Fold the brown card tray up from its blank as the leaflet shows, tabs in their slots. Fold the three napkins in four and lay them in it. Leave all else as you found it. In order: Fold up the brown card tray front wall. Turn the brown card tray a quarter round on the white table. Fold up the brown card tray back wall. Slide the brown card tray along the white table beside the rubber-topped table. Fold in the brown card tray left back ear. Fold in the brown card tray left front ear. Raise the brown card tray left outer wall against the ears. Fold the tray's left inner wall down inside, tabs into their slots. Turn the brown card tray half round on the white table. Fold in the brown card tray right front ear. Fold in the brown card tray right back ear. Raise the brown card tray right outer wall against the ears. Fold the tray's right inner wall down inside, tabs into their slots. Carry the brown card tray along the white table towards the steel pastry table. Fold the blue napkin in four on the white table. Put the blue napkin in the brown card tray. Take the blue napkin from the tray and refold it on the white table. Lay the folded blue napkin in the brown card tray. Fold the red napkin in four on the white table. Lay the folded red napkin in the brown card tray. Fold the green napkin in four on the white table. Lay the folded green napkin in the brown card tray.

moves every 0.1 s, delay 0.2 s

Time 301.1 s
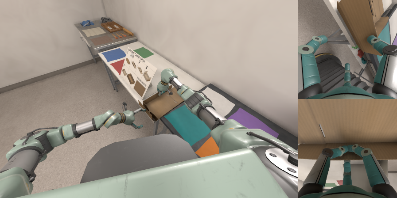C552 R526662391489598514401491490000t500495645i506503646m490505645e560598317 L484654330557571541557429542109t500563647i554469647m446469647e389602271 E490552

R505499492t500517489i477487482m522488484
R505499492t500518488i476486480m523487482
R505499492m523487483
hold
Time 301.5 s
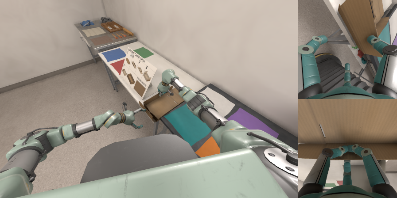C552 R528662389489598514401491489000t500495645i506503646m490505645e563600316 L484654330557571541557429542109t500563647i554469647m446469647e389602271 E490552

hold
hold
R500499498
hold
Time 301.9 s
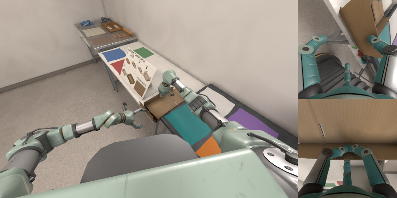C552 R529662387489598514401491489000t500495645i506503646m490505645e565601315 L484654330557571541557429542109t500563647i554469647m446469647e389602271 E490552

hold
L502498500t500496500i496502500m504502500
L504498501t500486500i484509500m517510500
L505498502t500475499i469517497m531518497
L506497503t500473497i466519493m534519493
L506497503t500511500i512493500m487493500
L506497504
